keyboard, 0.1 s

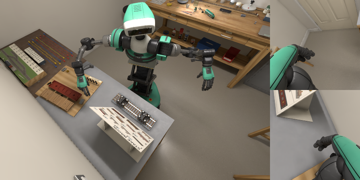R -440 866 584, 1 100 -2, 19 -2 -98, 89, tips 15 -5 125, 24 99 125, 7 99 125, -10 40 66, -21 39 59. L 454 797 567, 0 100 0, -10 0 100, 96, tips 15 12 123, 21 -106 124, 4 -106 125, -13 -107 122, -28 -104 102. Base. Camera 1826, -5 84 55, 100 5 0

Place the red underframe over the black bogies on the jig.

R> a27 w7 e4 x1
